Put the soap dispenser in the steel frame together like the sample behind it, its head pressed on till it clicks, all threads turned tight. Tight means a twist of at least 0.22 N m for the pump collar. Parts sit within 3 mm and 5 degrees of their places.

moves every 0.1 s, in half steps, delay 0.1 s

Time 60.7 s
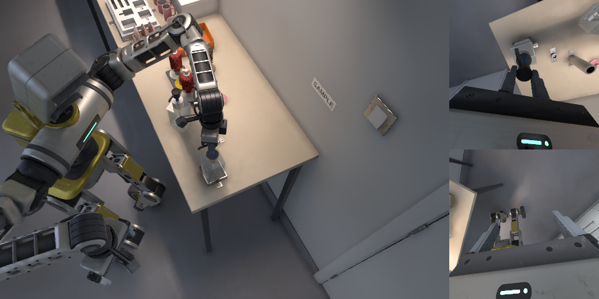C560 R437710292500600500467500406110e368664273 L491728383500600500510500600029e471675452

hold
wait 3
L500508500
L502516502
L502518502
L500518500
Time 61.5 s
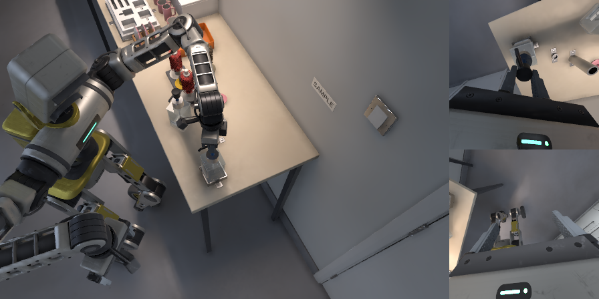C560 R437710292500600500467500406110e368664273 L492731383500600500510500600029e472676452

L500518500
L500518500
L500524500
L500526500
L500532502
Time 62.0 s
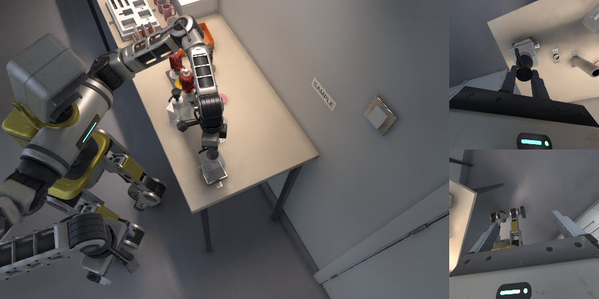C560 R436709292500600500467500406110e368664273 L491733382501600499510501600029e472677452

L500536502
L500532502
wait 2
L500516502
L500504502
L500492502
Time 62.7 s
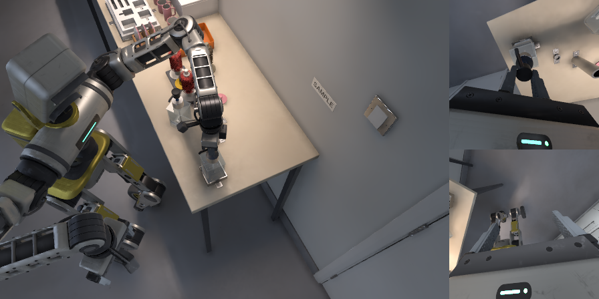C560 R437710292500600500466500406110e368664273 L492734382500600499510501600029e472678452

L498482500
L498484500
L500492500
hold
hold
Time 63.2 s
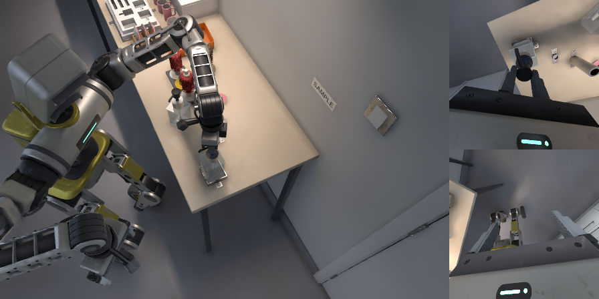C560 R437709292500600500467500406110e368664273 L492732383500600500510500600029e472677452

hold
L500506500
L500512500
L500512500
L500508500500500500527
L500506500
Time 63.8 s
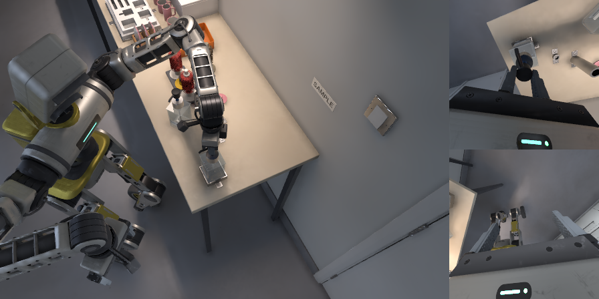C560 R437709292500600500467500406110e368664273 L492734383500600500510500600029e472678452

hold
hold
L500496500
L500476500
L500450500
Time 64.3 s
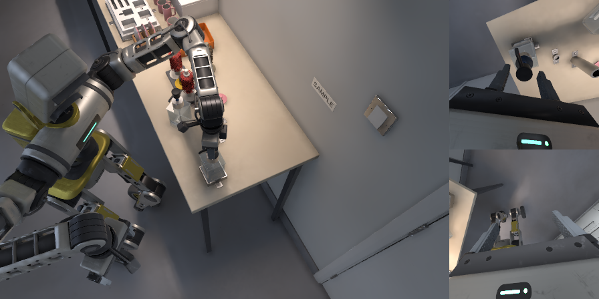C560 R437710292500600500467500406110e368664273 L492733383500600500510500600056e472677452

L498426500
L500416500e482462491
L500430500
L498454500
L500478500
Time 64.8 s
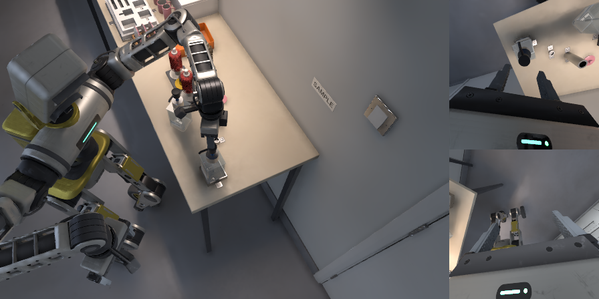C560 R437710292500600500466500406110e368664273 L491715383500600500510500600056e469670451

hold
hold
hold
hold
hold
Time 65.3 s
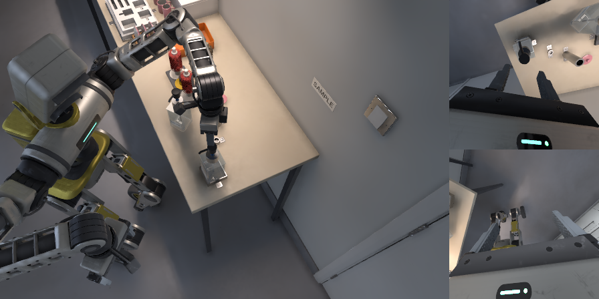C560 R437709292500600500467500406110e368664273 L491713383500600500510500600056e468669450

hold
hold
hold
hold
hold
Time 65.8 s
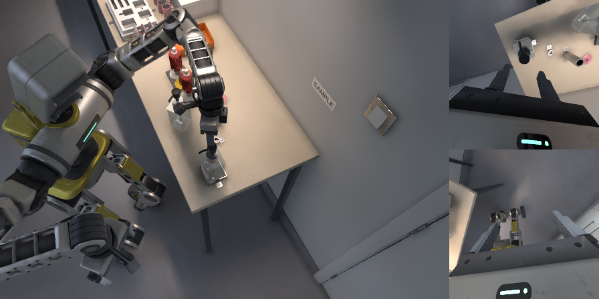C560 R437710292500600500467500406110e368664273 L491713383500600500510500600056e468669450

done
